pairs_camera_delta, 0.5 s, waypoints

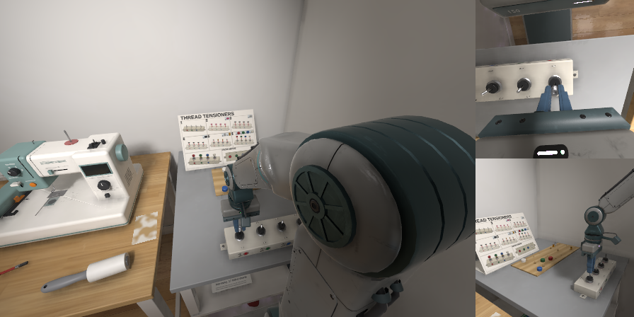R 7 227 605, 0 82 57, -97 13 -19, 13. Base. Camera 633, 0 -82 -57

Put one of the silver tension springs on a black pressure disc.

position x=+0 y=+14 z=+9 rotation rx=+0.2 ry=-0.4 rz=+0.5 grip=-13 | base forward=+0 left=+0 turn_left=+0.0
